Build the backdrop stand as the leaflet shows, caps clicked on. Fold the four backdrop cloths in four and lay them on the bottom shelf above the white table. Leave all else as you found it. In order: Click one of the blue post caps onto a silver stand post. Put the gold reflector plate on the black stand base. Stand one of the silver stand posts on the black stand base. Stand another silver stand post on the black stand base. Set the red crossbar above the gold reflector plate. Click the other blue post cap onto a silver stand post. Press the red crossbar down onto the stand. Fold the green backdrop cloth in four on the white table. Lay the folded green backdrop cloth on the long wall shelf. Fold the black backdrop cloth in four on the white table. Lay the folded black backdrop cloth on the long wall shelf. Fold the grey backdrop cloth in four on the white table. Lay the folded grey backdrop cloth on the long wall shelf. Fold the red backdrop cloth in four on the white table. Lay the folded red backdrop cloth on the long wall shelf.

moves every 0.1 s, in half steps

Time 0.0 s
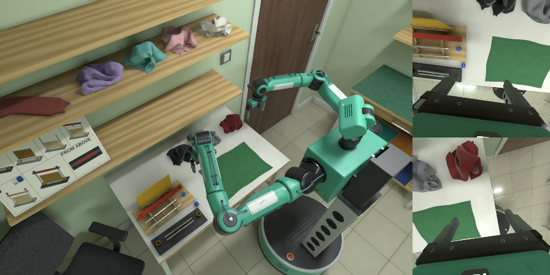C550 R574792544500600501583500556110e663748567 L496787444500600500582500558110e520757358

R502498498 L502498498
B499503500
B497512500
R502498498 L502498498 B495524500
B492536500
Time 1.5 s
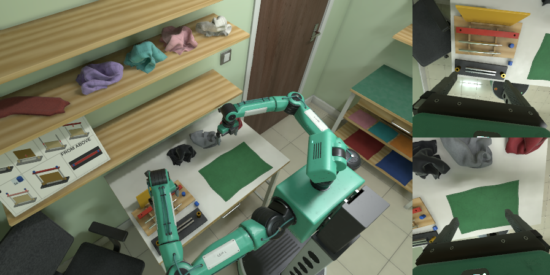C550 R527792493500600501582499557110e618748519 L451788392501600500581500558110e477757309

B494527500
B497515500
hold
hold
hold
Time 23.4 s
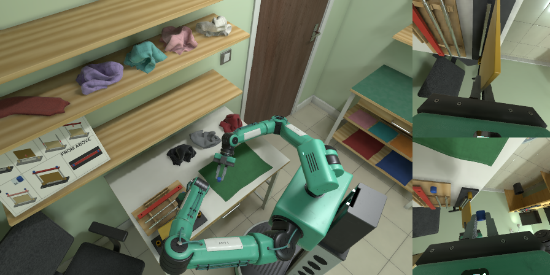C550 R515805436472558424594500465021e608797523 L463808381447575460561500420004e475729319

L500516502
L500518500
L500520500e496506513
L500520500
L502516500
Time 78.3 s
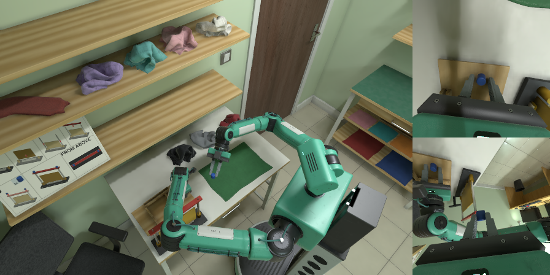C550 R507786430472558423594500465021e595787520 L467844433500600500560500420033e468756345

L502514500
L502506498
hold
L500502498500500500467
hold
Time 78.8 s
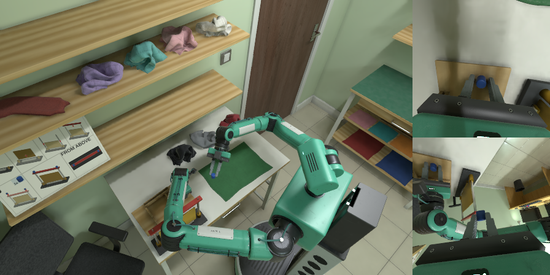C550 R507786430472558423594500465021e595787520 L467846433500600500560500420022e468758346

hold
hold
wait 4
L502488500
L502472500e502480502
L502448500
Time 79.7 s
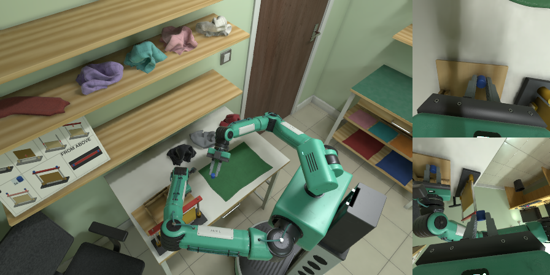C550 R507786430472558423594500465021e595787520 L467843433500600500560500420021e468756346

L502434498
L501426494
L498424489
L491420482
L487416473e505460472
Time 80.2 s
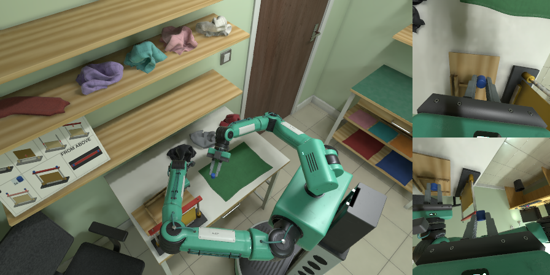C550 R507786430472558423594500465021e595787520 L465823430500600500560500420021e468748341

L482412466
L480412464
L481412462
L481412462
L481410462e510468467
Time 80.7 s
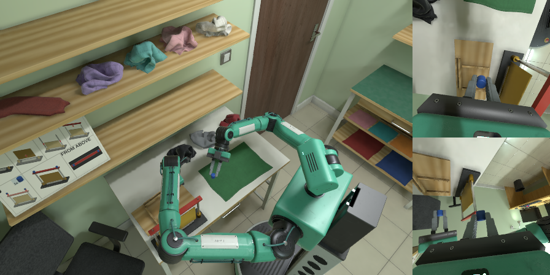C550 R507786430472558423594500465021e595787520 L460800420500600500560500420021e470739329

R502498498 L481414462e512468470
R499498494 L482422456e510476465
R494496487 L481436446e510486457
R485494473 L482462430e510498443
R475492461 L483484416500500498500e511514429
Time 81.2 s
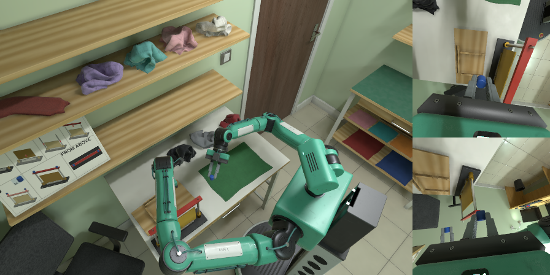C550 R505786428472558423594500465021e592786519 L455785408499600500560501420021e474733317

R468492453 L483498405e514520423
R466490453 L483498403e518520422
R470490454 L485500404e520524426
R471490456 L484498408e521526431
R473494458 L485500416e522526437
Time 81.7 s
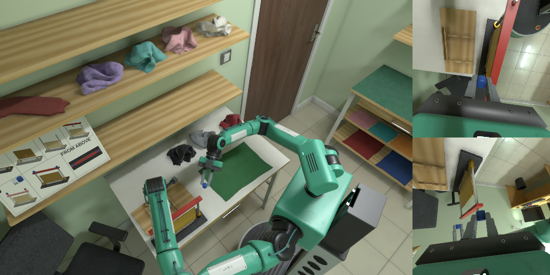C550 R495784414472558423594500466021e581784511 L449785381500600501560500420021e479739296

R476496463 L483502424e522522445
R481498470 L483504438
R484500477 L482504452
R489500484 L486504467
R494500489 L490504478
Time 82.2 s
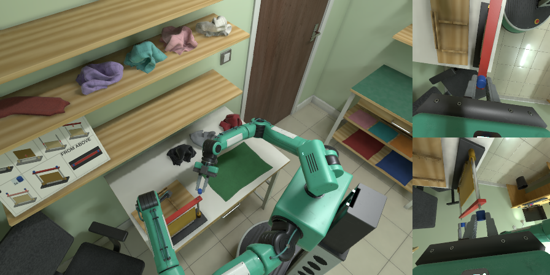C550 R490784407472558423594500465021e574783505 L445787367500600500560500420021e484744285

L496502489
hold
hold
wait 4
L504496501
L506496503
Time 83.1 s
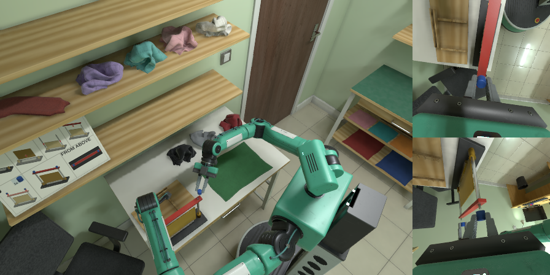C550 R490784407472558424594500465021e573783505 L444787366500600500560500420021e484745284

hold
hold
hold
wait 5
R501500496 L497500495
R498500489e491496492 L491502492
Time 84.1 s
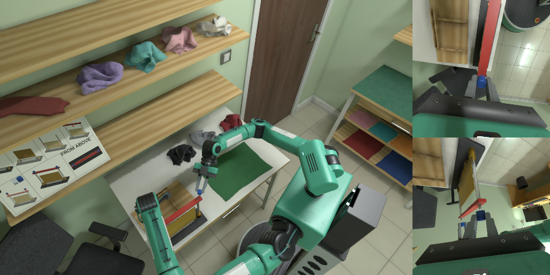C550 R490784406472558423594500465021e573783505 L444787366500600500560500420021e484745284

R493500481e486494487 L486504487
R492500478e484496485 L482506485
R493502481 L482508485
R497502485 L488508490
R499502492 L495506495
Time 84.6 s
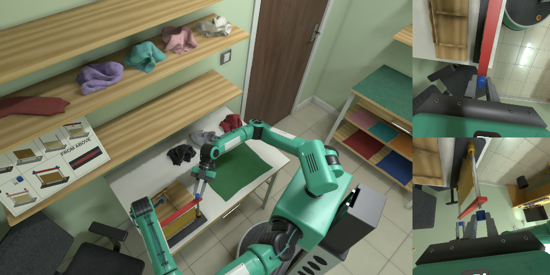C550 R487785402472558424594500465021e570782502 L439790363500600500560500420021e484746283

R502502498 L500504498
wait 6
L504498501
hold
hold
R502500498 L502500500
R502502498 L502502500
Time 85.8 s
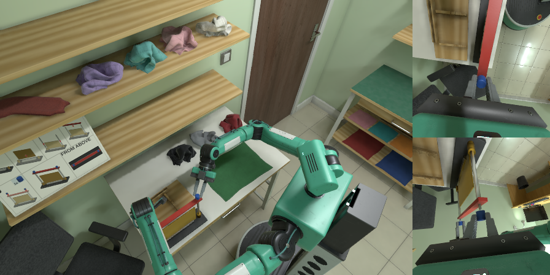C550 R487786402472558424594500465021e570782502 L439790363500600500560500420021e484747283

R504506501 L504504501
R504506501 L504506501
R504506501 L504506501
R502504498 L502506498
R502504500 L502504498
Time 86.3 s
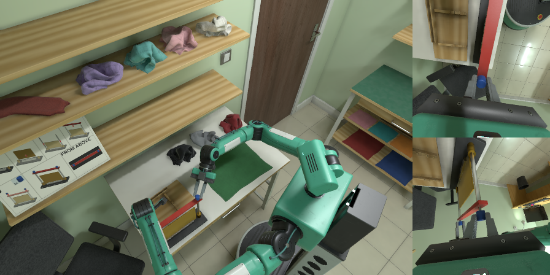C550 R487788401472558424594500465021e570783502 L439792363500600500560500420021e484747283

R504502501 L504502501
R504500501
hold
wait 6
L502498500
R502500500 L502500500
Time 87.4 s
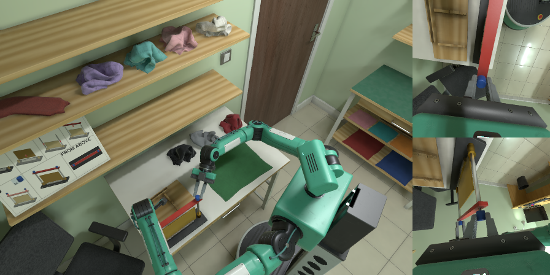C550 R487788401472558424594500465021e570784502 L439793363500600500560500420021e484748283

R502502500 L502502500
R504504501 L504504501
R504504501 L504504499
R504506501 L504506499
hold
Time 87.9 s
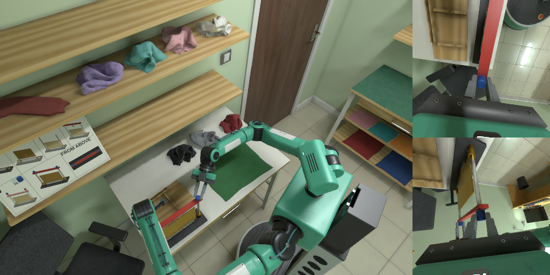C550 R488790401471558423594500465021e571785502 L439794363500600500560501420021e485748282

R502502500 L502508500
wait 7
L502510498
R500504498
R500506498 L502512498
R502510500 L502516500
R502512500 L502518500
R500514500500500498500 L500520498
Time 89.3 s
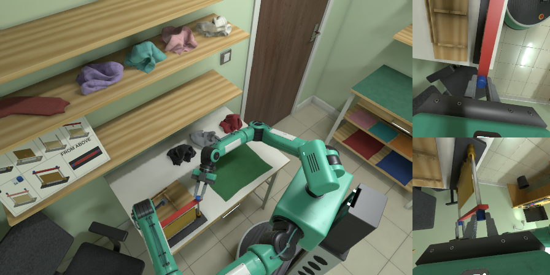C550 R488790401471557423594501465021e571786502 L440794363499600501560501420021e484748283

R500516500 L500520498
L500522498
hold
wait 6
R500516500 L501522496
R500518500
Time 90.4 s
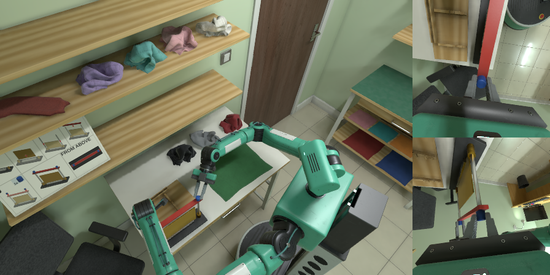C550 R488790402471556422594501465021e571786501 L439794363499600501560501420021e484748283

R500522500 L501526496
R498524498 L498528498
R498528498 L498530498
R498532500 L499534496
R498532500 L499536496e500500500
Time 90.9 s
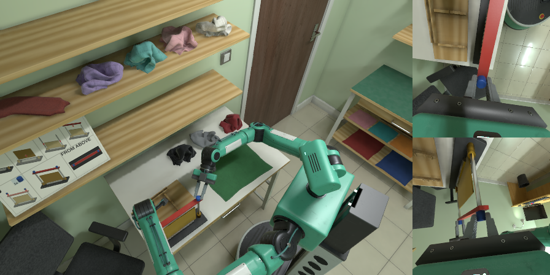C550 R488790402470555422594501465021e571787501 L440794363499600501560501420021e484748283

R496532499
R496532497
hold
hold
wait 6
R496526499 L497532495
